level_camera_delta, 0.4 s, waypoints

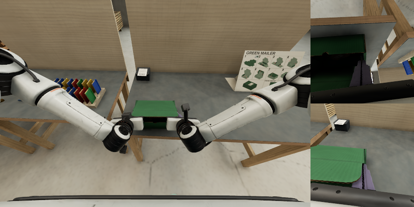R 111 467 335, -1 61 79, 100 6 -3, 2. L -113 467 335, 2 61 79, -100 7 -3, 2. Base. Head 0 48. Camera 1353, 0 75 66, 100 0 0

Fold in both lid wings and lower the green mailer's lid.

R500503500498500500522 L501502501498500500498 B500500500 E499500
